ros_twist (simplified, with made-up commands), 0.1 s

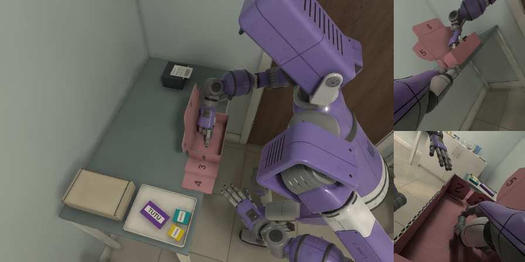R 391 -99 734, -1 9 -100, -2 100 9, 0, tips 33 78 95, 29 109 121, 5 40 64, -10 38 58. L 169 180 709, 27 -21 -94, -74 58 -34, 28, tips 56 -105 73, 27 -143 97, 4 -151 104, -17 -141 101. Base. Camera 236 501 1670, 18 -53 -83, -95 -32 -1

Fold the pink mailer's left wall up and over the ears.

right_twist: {linear: {x: 0.000, y: 0.000, z: 0.000}, angular: {x: 0.00, y: 0.00, z: 0.00}}
right_gripper: {position: 0.000}
right_thumb: {thumb_x: 0.000, thumb_y: 0.000, thumb_z: 0.000}
right_index: {index_x: 0.000, index_y: 0.000, index_z: 0.000}
right_middle: {middle_x: 0.000, middle_y: 0.000, middle_z: 0.000}
right_ring: {ring_x: 0.000, ring_y: 0.000, ring_z: 0.000}
left_twist: {linear: {x: 0.069, y: -0.075, z: -0.160}, angular: {x: 0.00, y: 0.00, z: 0.00}}
left_gripper: {position: 0.029}
left_thumb: {thumb_x: -0.014, thumb_y: 0.003, thumb_z: -0.004}
left_index: {index_x: 0.000, index_y: 0.000, index_z: 0.000}
left_middle: {middle_x: 0.000, middle_y: 0.000, middle_z: 0.000}
left_ring: {ring_x: 0.000, ring_y: 0.000, ring_z: 0.000}
cmd_vel: {linear: {x: 0.000, y: 0.000}, angular: {z: 0.00}}
